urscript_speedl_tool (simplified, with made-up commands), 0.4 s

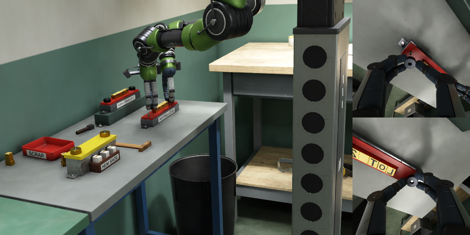R -51 466 1750, 0 100 0, -17 0 99, 16, tips 0 -17 145, 12 15 146, -12 17 146. L -115 444 1598, 0 100 -1, -17 1 99, 17, tips 0 17 145, 12 -17 146, -12 -17 146. Base. Camera 519, -2 30 95, 100 6 0

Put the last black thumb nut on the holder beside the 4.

right: speedl(in_tool([0.000, 0.000, 0.000, 0.00, 0.00, 0.00]), a=5)
right: rq_move(253)
right: set_thumb([0.000, 0.000, 0.000])
right: set_index([0.000, 0.000, 0.000])
right: set_middle([0.000, 0.000, 0.000])
left: speedl(in_tool([0.003, -0.001, 0.000, 0.00, 0.00, 0.00]), a=5)
left: rq_move(252)
left: set_thumb([0.000, 0.000, 0.000])
left: set_index([0.000, 0.000, 0.000])
left: set_middle([0.000, 0.000, 0.000])
set_base([0.000, 0.000, 0.000])
